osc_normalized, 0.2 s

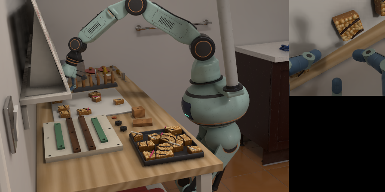R 674 -115 944, 43 4 -90, 77 51 39, 56, tips 0 -36 147, 31 18 147, -31 18 146. Base. Camera 566 1704 1418, -16 -95 -28, -98 19 -6

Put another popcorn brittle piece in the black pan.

[0.152, -0.293, -0.015, 0.096, -0.058, -0.181, 0.21, 0.000, 0.000, 0.000, 0.000, 0.000, 0.000, 0.000, 0.000, 0.000, 0.000, 0.000, 0.000]
